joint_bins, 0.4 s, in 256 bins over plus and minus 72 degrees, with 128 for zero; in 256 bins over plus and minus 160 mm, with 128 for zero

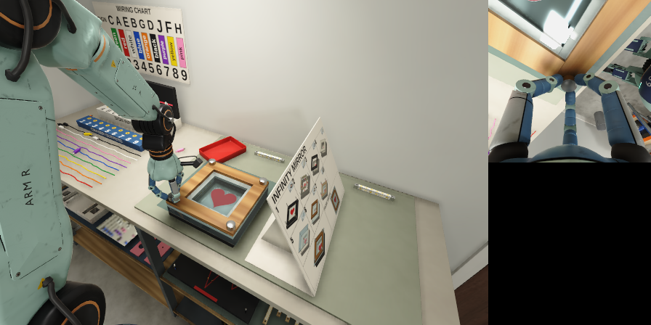R joints 11 10 123 2 38 -165, 358 -78 938, -1 -1 -100, -88 47 0, 22, tips 0 -21 147, 16 8 147, -15 11 146. Torso joints 255. Base. Camera -147 -245 1445, 79 -8 -61, -7 -100 3

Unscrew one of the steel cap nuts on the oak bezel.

128 128 128 128 128 205 48 128 125 129 130 130 129 125 130 129 128 128 128 128
